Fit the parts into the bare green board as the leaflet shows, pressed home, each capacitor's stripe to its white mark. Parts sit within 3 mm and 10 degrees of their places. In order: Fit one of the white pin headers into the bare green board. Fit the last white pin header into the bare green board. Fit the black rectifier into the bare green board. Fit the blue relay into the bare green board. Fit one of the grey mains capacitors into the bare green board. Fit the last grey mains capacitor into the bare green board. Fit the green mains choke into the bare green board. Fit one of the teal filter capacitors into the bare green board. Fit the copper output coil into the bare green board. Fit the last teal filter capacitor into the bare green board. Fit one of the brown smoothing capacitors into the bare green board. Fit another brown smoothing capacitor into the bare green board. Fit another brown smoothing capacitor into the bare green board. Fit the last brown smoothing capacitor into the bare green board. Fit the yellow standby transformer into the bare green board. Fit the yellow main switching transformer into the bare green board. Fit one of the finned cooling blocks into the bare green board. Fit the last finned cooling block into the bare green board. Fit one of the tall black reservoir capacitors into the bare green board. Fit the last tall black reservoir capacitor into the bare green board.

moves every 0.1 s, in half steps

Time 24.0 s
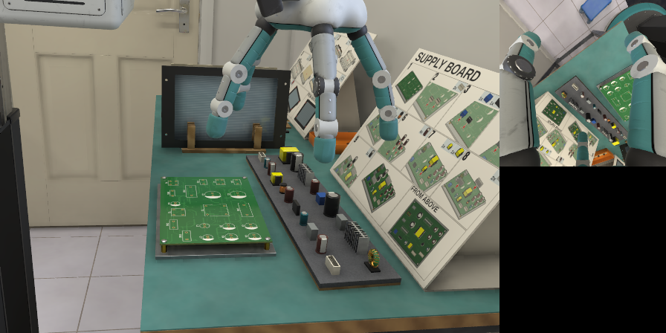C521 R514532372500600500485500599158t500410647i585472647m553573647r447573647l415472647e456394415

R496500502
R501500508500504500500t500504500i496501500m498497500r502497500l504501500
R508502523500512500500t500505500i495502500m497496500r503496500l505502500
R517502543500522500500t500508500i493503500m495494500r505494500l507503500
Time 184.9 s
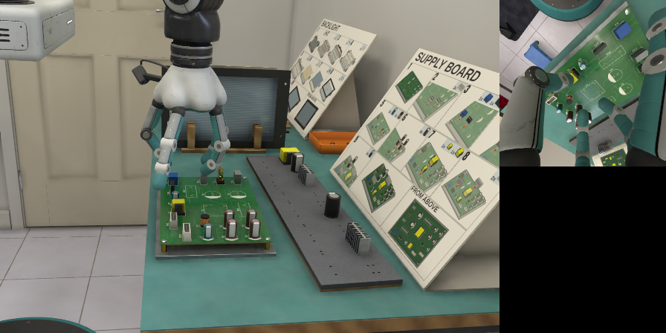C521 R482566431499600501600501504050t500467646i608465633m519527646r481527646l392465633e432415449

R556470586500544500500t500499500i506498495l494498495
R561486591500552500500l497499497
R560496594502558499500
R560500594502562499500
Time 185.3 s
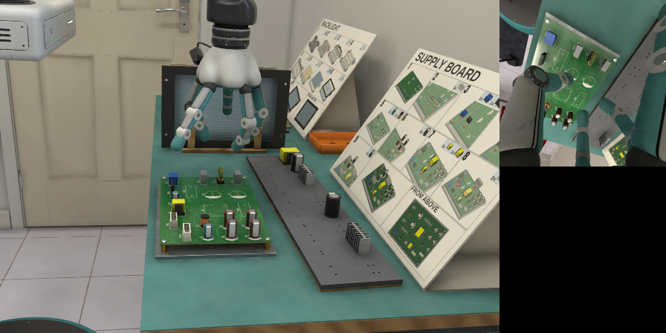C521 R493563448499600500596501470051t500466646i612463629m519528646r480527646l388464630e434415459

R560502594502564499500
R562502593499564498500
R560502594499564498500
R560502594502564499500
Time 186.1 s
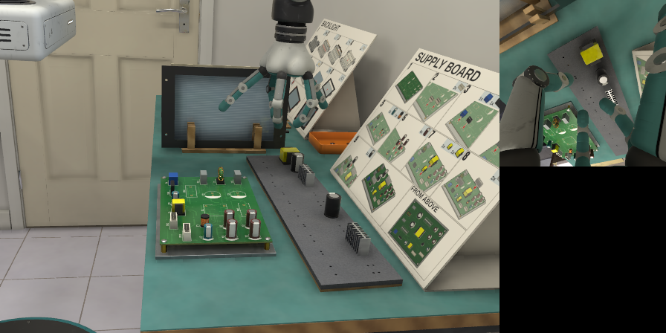C521 R522564491499600499532500405051t500466646i612463629m519528646r480527646l387464629e448426478

R541544563501532497500
R524560538501518497500
R509560516
R501546502
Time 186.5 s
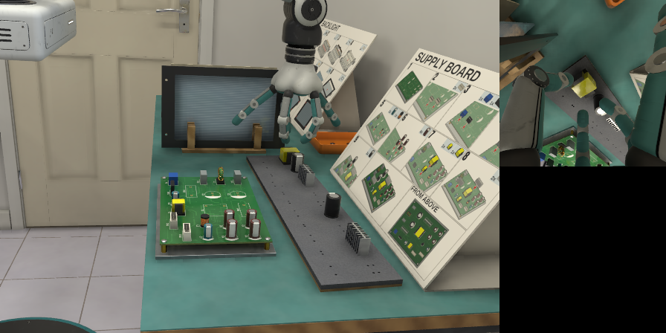C521 R527575499499600499520499402051t500466646i612463629m519528646r480527646l387464629e456436483

R498524496
R498508496
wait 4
R497500497
hold
R498500496
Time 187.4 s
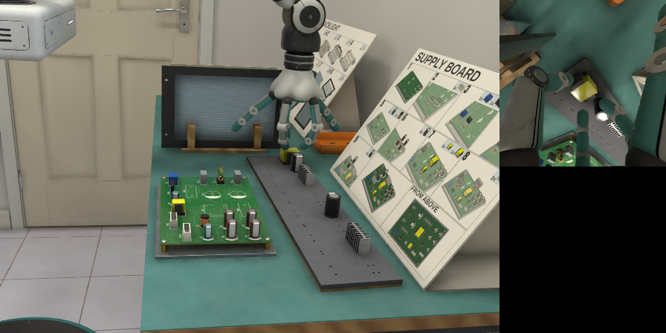C521 R527578499500600500520500402051t500466646i612463629m519528646r480527646l387464629e457437484

R498500496
hold
hold
R497508497
R496516495500498500500
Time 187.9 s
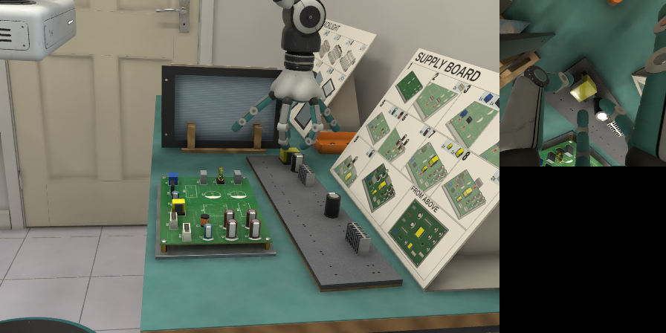C521 R527578499500600500520500402051t500466646i612463629m519528646r480527646l387464629e458438483

R497526497
R497530497
R497524499
R497516497
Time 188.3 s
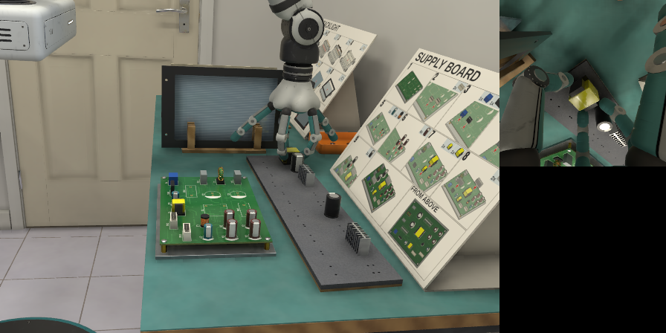C521 R527584498500600499521499402051t500466646i612463629m519528646r480527646l387464629e460441484

hold
hold
Rt500501500m500499500r500499500
Rt500504500m498497500r502496500
hold
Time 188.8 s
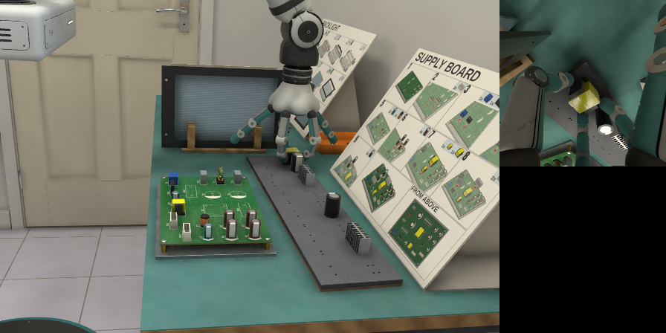C521 R527585498500600499521499402049t500467646i612463629m519527646r481526646l387464629e460442484

Rt500504500m498497500r503497500
Rt500504500m498497500r503497500
Rt500504500m498497500r503497500
Rt500504500m501501500r501499500
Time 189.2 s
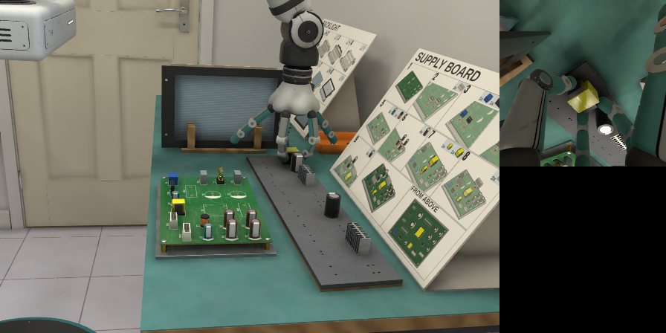C521 R527585498500600499521499402041t500473646i612463629m517524646r483523647l387464629e460442484

Rt500504500m501501500r500501500
Rt500504498m497496498r503497498l501500501
Rt500510495i495502504m492489495r508490495l504501504
Rt500517490i494502505m488484491r512484491l506502505
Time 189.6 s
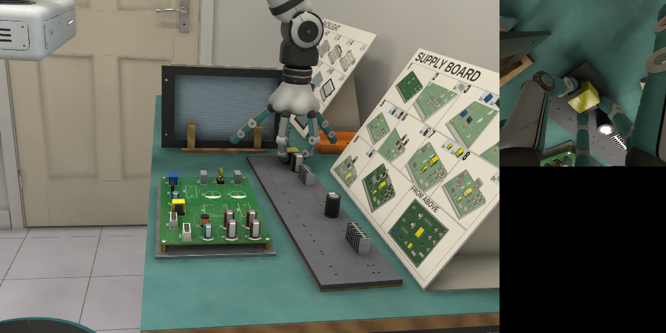C521 R527585498500600499521499402038t500475646i612464630m517523646r484522646l388464630e460442484

Ri494502505m489486492r511486492l506502505
Rt500512494i494502505m491491495r509490494l506502505
R499496498t500512494i494502505r510489494l506502505
R499492498t500514493i494502504m489490494r511488493l506502504
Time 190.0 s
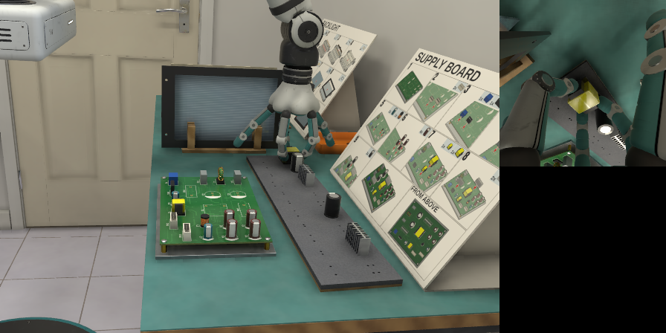C521 R527584498500600499521499402036t500476645i604466636m517521645r484521646l395466636e460441484

R497488499t500516491i494502504m488488492r512486491l506502504
R497490497t500515493i494502504m488490494r512487492l506502504
R497494497t500511495i493502504m490493496r510490494l507502504
Rt500512494i493502504m490492495l507502504
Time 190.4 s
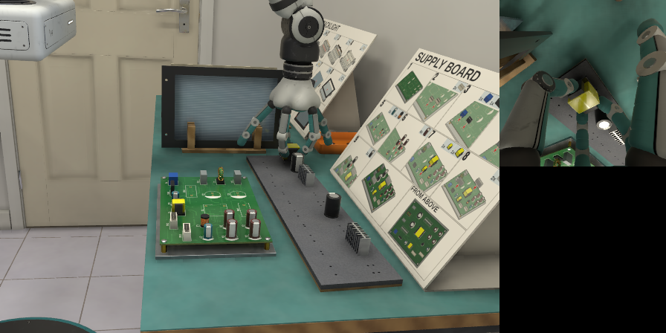C521 R527583498500600499521499402036t500476645i598468641m517522646r484521646l402468641e459440484

Rt500514492i494502503m488490493r512488492
Rt500516491i495502503m487488492r513486491l505502502
R497496499t500517491r514486491
R497484499t500516491m487488492r514486490l503501501
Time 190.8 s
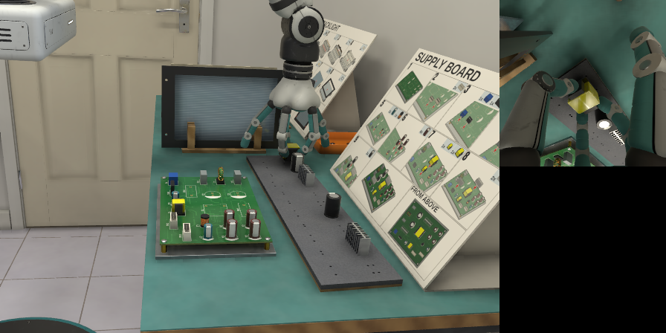C521 R527582498500600499521499402035t500477645i590471645m516522646r484521646l410471644e459440484

R497466497m486488492
R498446495
R495430489
R483430466
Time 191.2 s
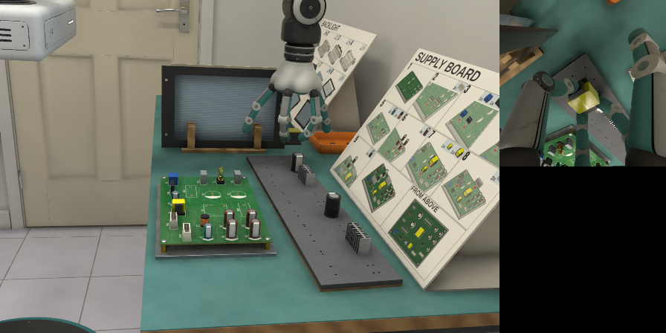C521 R526572498500600499521499402035t500477645i590471645m516522646r484521646l411471645e454433482

R468438440
R457458419501502502500
R453476409502504499500
R453492405
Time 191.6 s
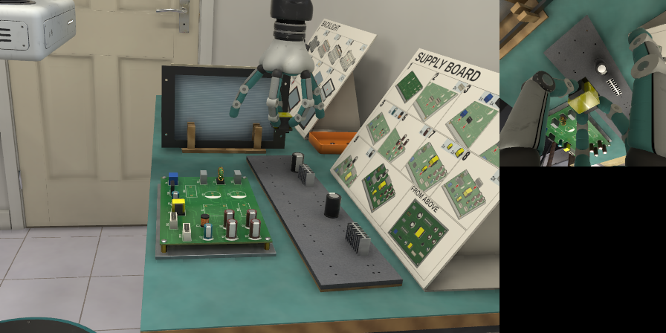C521 R520562485500600500520500402035t500477645i590471645m516522646r484521646l411471645e446423474

R452498403500502500500m485489491r515486490
R450502404
R448500405500502500500
R448500405500504500500
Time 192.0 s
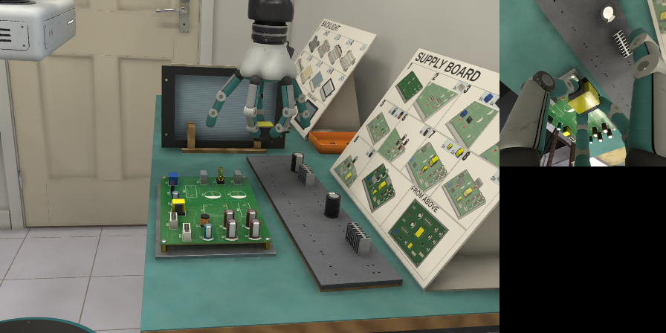C521 R508562462501600501519501402035t500477645i590471645m516522646r484521646l411471645e440419465

R450500404
R451506406498502501500r516487490
R452510408498502501500
R453524411500502500500
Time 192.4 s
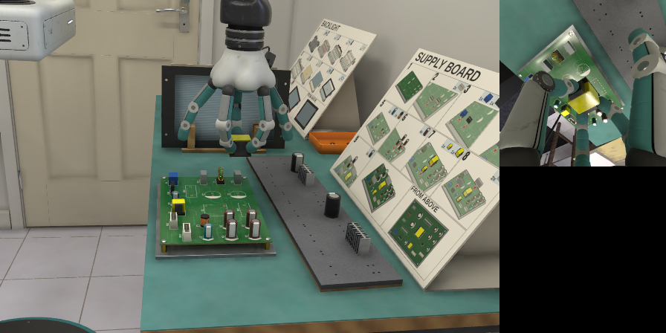C521 R498563442501600501517501401035t500477645i590471645m516522646r484521646l411471645e436417456

R457540419500502500500
R470556443t500513493i499500500m485491493r516489491
R483564472t500514492m485490492r516488490
R493556490t500515492m484490492r517487490
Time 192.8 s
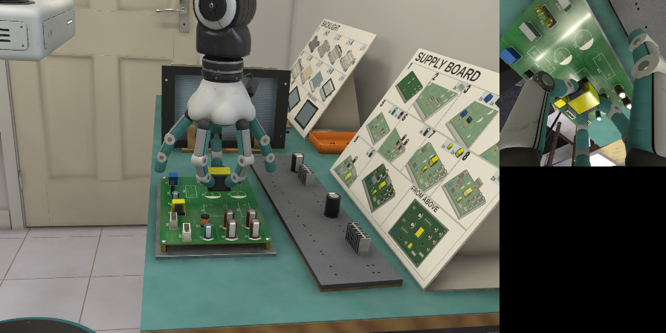C521 R492573430501600501516501401035t500477645i589471645m516522646r484521646l411471645e441422447

R497540497m484490491
R496522502
Rt500510496m486494494r515491493l501500501
Rt500509496
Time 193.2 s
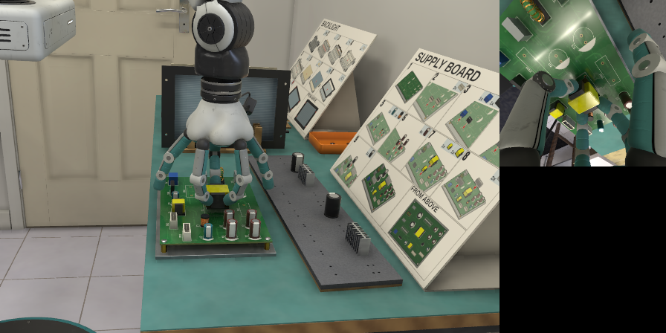C521 R492579429501600501516501401036t500477645i588471645m516522646r484521646l411471645e444425446

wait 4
R498500501
hold
hold
hold
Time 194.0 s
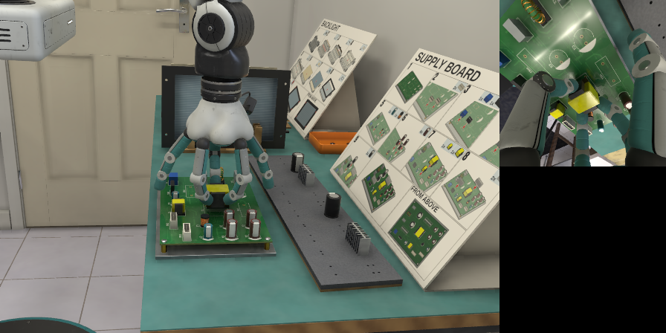C521 R492579430501600501516501401036t500476645i588471645m516522646r484521646l412471646e444425446

R497504499499500503500t500509496r516491492
R497508499497498503500
R498510501
R498510501
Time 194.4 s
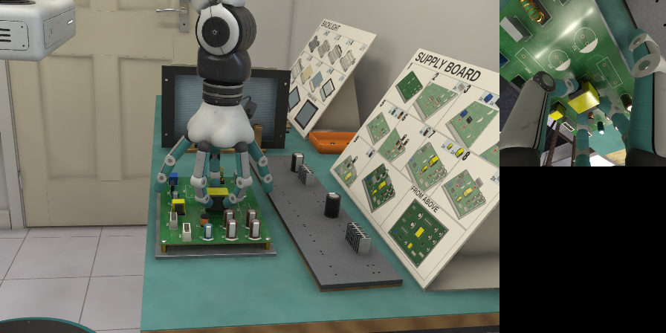C521 R492581430499600499517500401036t500476645i588471645m516522646r484521646l412471646e445426446

R497508499
R497508499
Rm485494494r517491492
hold
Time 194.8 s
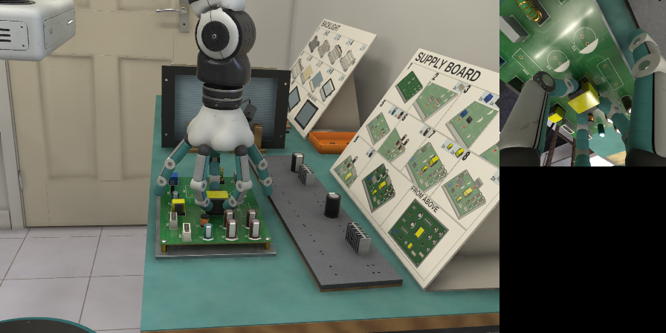C521 R492582430499600499517500401036t500476645i588471645m516522646r484521646l412471646e446427446

Rt500510495m485494493r517491491
Rt500509496m485494494
R497504499t500511494i501500500m484493492r518490490l499500499
R497512499t500514493m482491491r519488489
R498522501t500515491m481489490r520486487
R498526501t500518490m480487489r522484486
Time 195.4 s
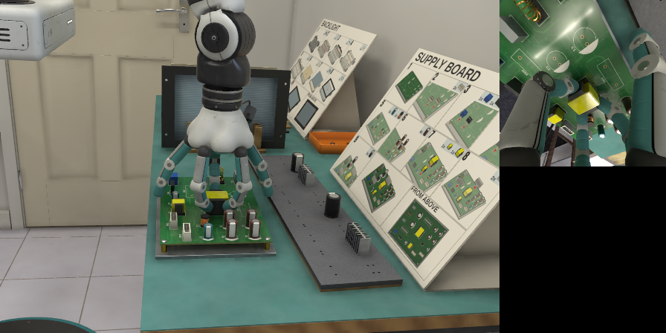C521 R492582430499600499517499401035t500477645i590471645m516522645r484521645l411471645e447428445

R496526500t500522486m487481489r515481488
R496518500t500524485m487481488r516480487
R496510502r516480488
R497502499t500523486
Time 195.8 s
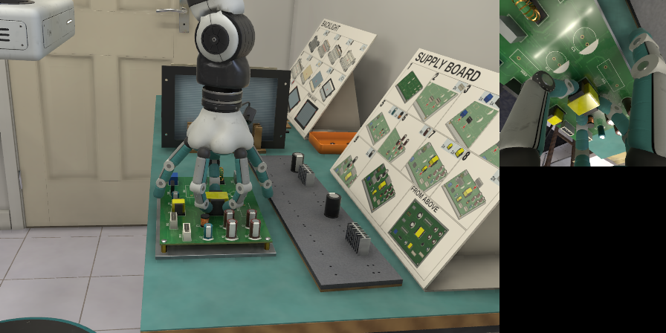C521 R492583430499600499517499401034t500478644i590471645m516521645r484521645l411471645e447428446

R497496499
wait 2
Rt500518490m489486492r512485491
Rt500507497m496495498r504495498
Rt500499500m500501500r500501500
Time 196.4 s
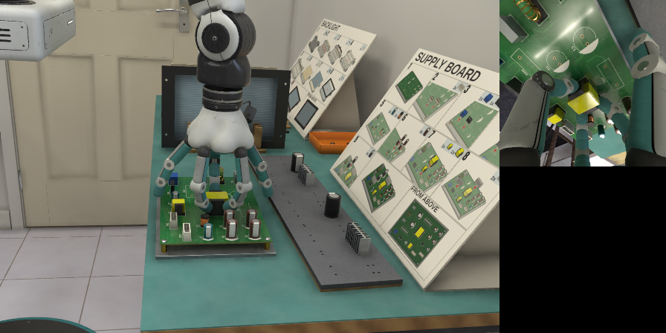C521 R492582429499600499517499401036t500476645i590471645m516522645r483521646l411471645e447428446

hold
Rt500500499m500501499r500501499
Rt500500499m500500499
Rt500498500m501502500r499502500
Rt500497500m501502500r499502500
Rt500498500
hold
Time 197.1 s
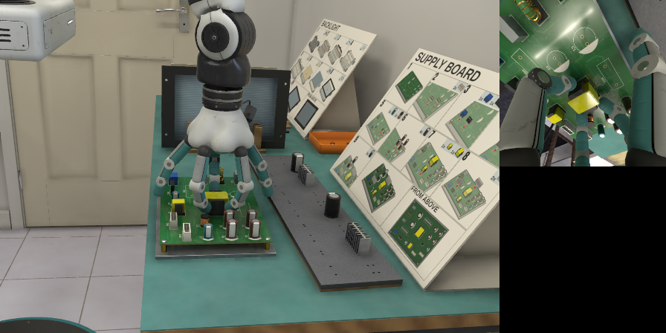C521 R492582429499600499517500401044t500472645i590471645m518525645r481524646l411471645e446428446

R498498501t500498500i509497495r500501500l491497495
R498484501t500497501i513496492m500501501r500502500l487496492
R504472498500502500500t500498502i522493484r501501501l478493485
R526468490500516500500t500502502m499498502r503497501
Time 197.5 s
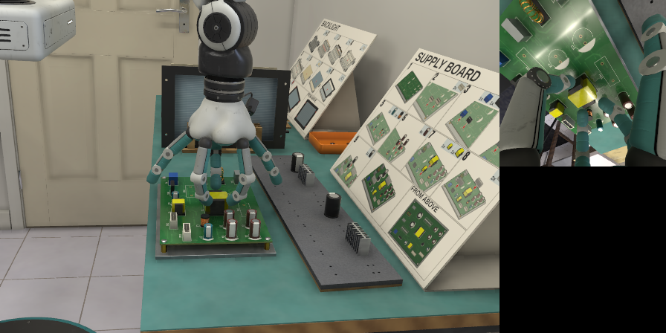C521 R493578429499600499515499401047t500470646i605466635m519526646r481526646l394466635e445426446

R554474482498534501500t500507501i511496491m496495501r505494501
R573486478497556499500t500505500m494492500r506492500
R585496475496570500500t500505500m496495500r504495500
R587500474496576500500t500504500m497495500r503496500
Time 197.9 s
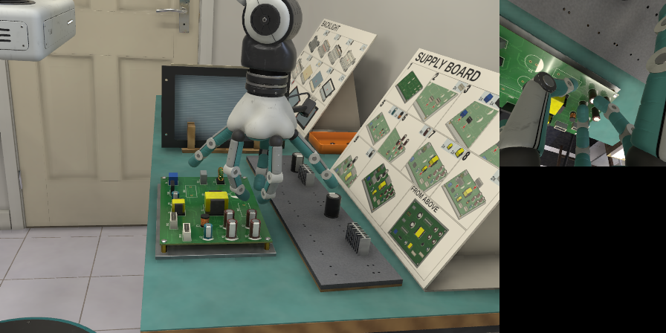C521 R510575424498600498472497404031t500476647i613463629m514519647r487519647l388464629e448429446

R585502475496578500500t500508497i498501502m497495497r504495497l501500501
R583500474496580500500t500501500i501500500m499498500r501499500l499500500
R581500475496580502500t500500501
R583500474496578502500r499501501
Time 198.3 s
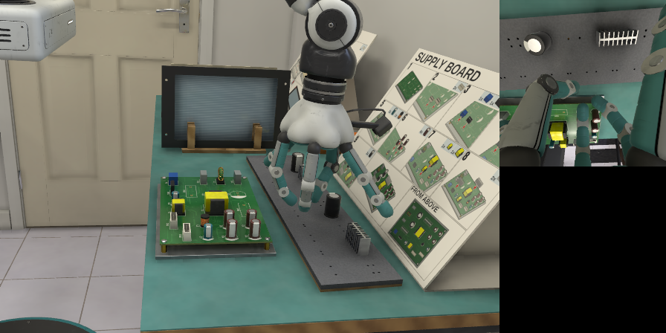C521 R526575419495600497428494430025t500480646i613463629m512517646r488517647l387463629e457440444

R585502475496574502500
R577502476496564502500
R565504479496552502500
R546508486498534501500l498499498
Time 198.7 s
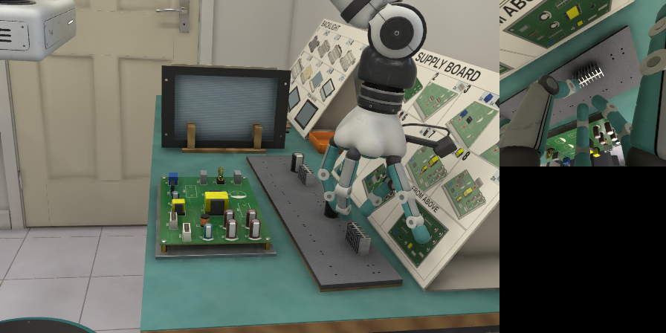C521 R543575414491600498405491471026t500479647i612464630m513517647r488517647l388464631e465454442

R527514492500518500500
R510510498
R500504500499502498500l500500499
hold
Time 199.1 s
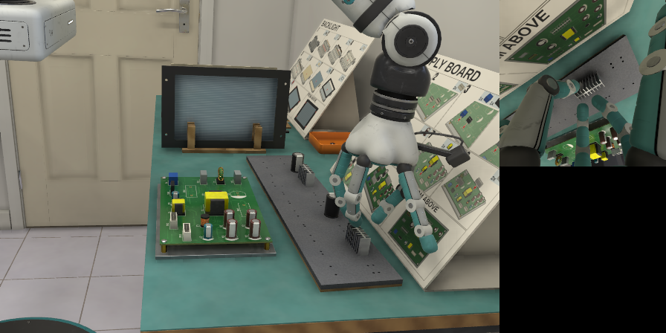C521 R547577413491600498402491480026t500479647i612464630m513517647r488517647l388464630e467460441

hold
R490508492
R484518483l500500501
R485524487
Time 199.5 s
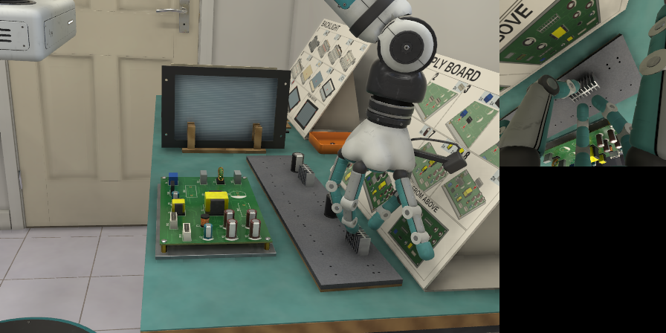C521 R545580411491600498402491480026t500479647i612464630m513517647r488517647l387463629e467460440

R491524495l500500501
R496518500
R496512500
Rl499500499
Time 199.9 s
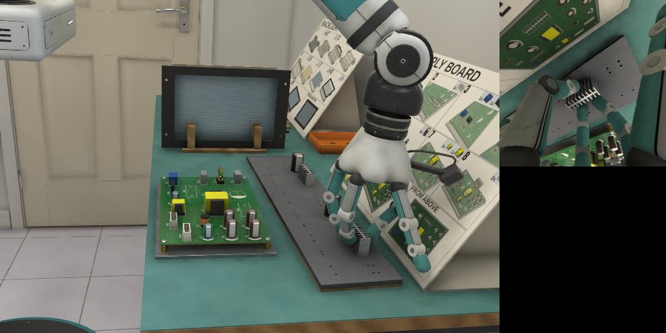C521 R545583411491600498402491480026t500479647i612464630m513517647r488517647l388464630e467463440

R496502502
Rt500503500m498498500r501498500
Rt500506500m496495500r503496500
Rt500506500r503496500
Rt500506499m496495499r503496499
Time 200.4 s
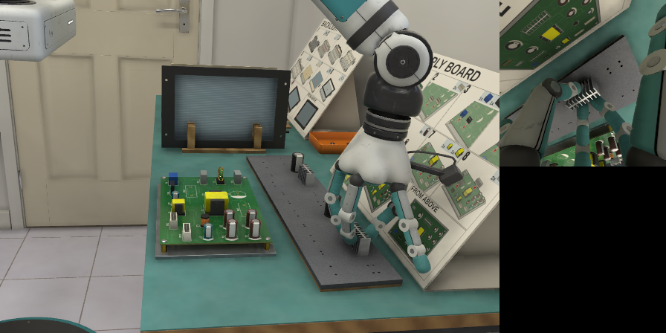C521 R545583411491600498402491480018t500484647i612464630m510514647r490514647l389464631e467463440

Rt500502499m499498499r501499499
Rt500509495i499500500m495493496r505494496l500499500
Rt500517490i497501503m491487491r509488492l503501502
Rt500522485i494502505m488483487r511484488l506502505
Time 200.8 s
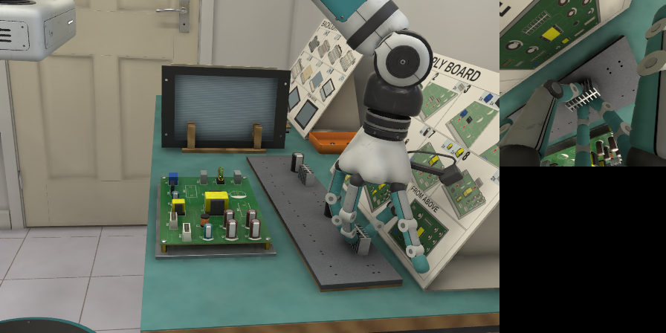C521 R545583411491600498402491480014t500486647i609465633m508513647r492513646l390464631e467463440

R496498500t500521486i494502505m489484488r509485489l506502505
R496484500i494502505m490484489r509485490l506502505
R493470503i494502505m491484489r508485490l506502505
R478460510l506502504
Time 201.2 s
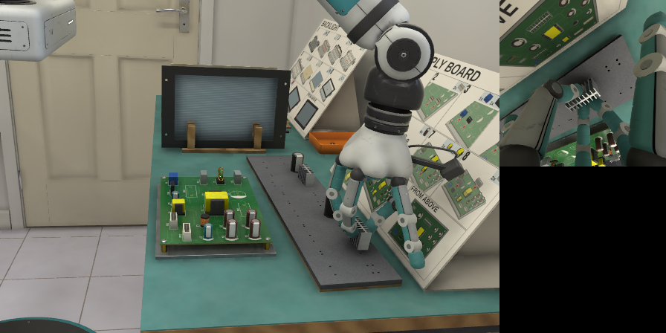C521 R545580411491600498402491480013t500486646i603467638m508512646r492512645l397467637e466460440

R461460520l505502504
R437472531499502498500
R417488540501504497500m491483489l503501502
R406498545501504497500l500499500
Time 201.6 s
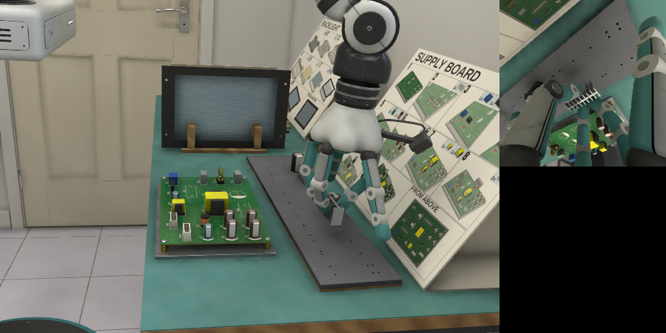C521 R533575417493600498402493481012t500486646i600468640m508512646r492512645l401468641e460445443

R404500545
R406500545499504498500m492483489r507484491l499500499
R410500543501504497500
R421502538
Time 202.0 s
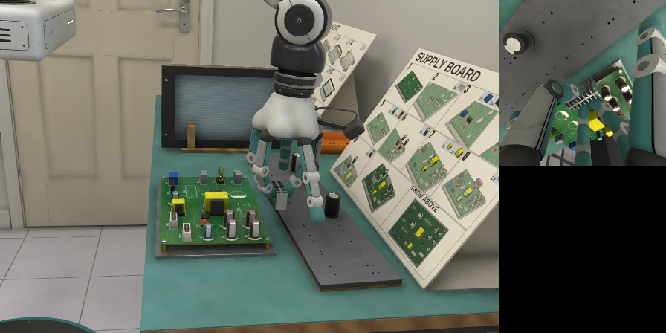C521 R513575426495600498402495484013t500486646i600468640m508512646r492512646l402468641e452432447

R434506530500502500500r507484490l502501501
R456516520500502500500l504501502
R476522511
R490516502l504501502
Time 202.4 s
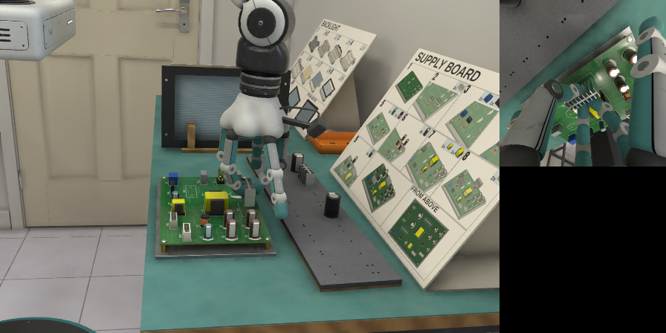C521 R504577431495600498401495484012t500486646i600468640m508512646r492512646l405469642e449429448

R496506500m493483489r506484490l504501502
hold
Rl503501501
hold
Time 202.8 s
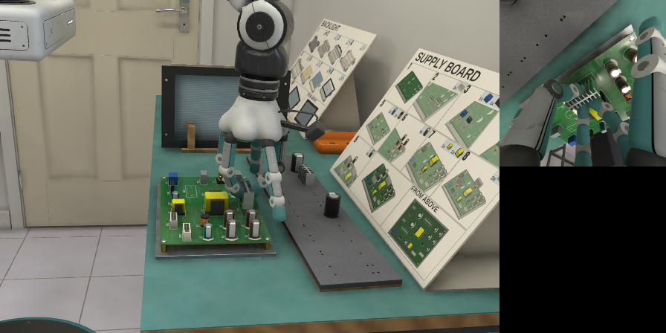C521 R503578431495600498401495484012t500486646i600468640m508512646r492512646l409471644e449429448

R497504499m493483489r506484490l502501501
R497508499
R497510499
R499510498
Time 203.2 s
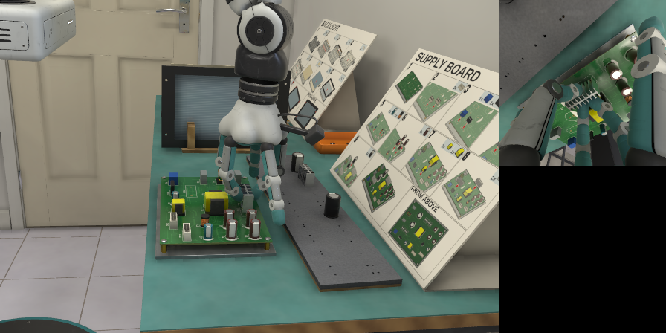C521 R503580431495600498401495484012t500486646i600468640m508512646r492512646l410471645e450430448

R499510498500500500500
R497510499
hold
Rt500521486m494482489r505483490
hold
